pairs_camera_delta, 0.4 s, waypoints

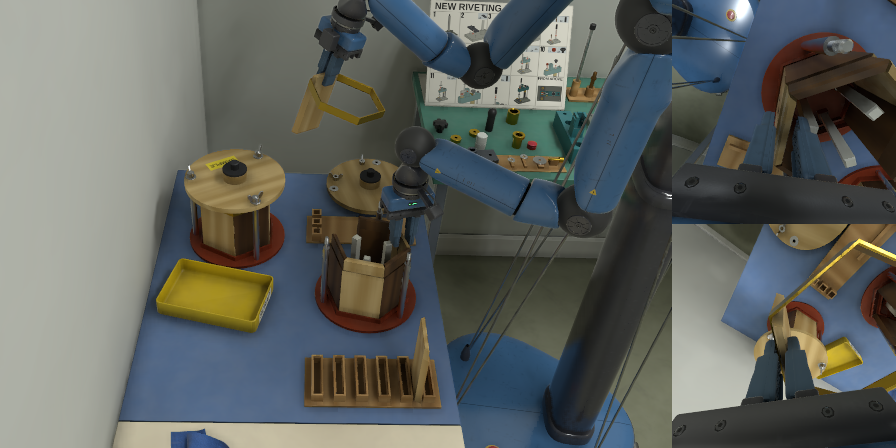R -23 -313 1590, -33 73 60, 69 62 -38, 10. L 135 28 1525, -5 77 64, -95 15 -26, 22. Base. Camera 1149, 5 -76 -64

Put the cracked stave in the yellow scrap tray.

R: position x=+0 y=-1 z=-1 rotation rx=-0.2 ry=+0.0 rz=-0.1 grip=-10 | L: position x=+0 y=+5 z=+4 rotation rx=+0.1 ry=-0.1 rz=+0.1 grip=-22 | base forward=+0 left=+0 turn_left=+0.0
